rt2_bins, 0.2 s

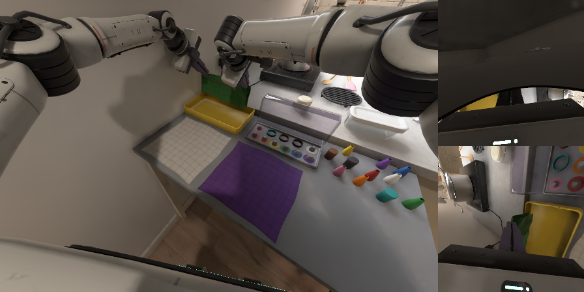R 722 11 163, 69 -17 -70, -60 40 -69, 3. L 801 193 163, 65 -26 -71, 64 -30 70, 4. Base. Head 10 48. Camera 148 14 424, 66 12 -74, 17 -98 0

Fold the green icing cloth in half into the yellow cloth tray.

0 128 127 121 128 128 128 245 129 127 122 128 128 128 244 128 128 128 128 128
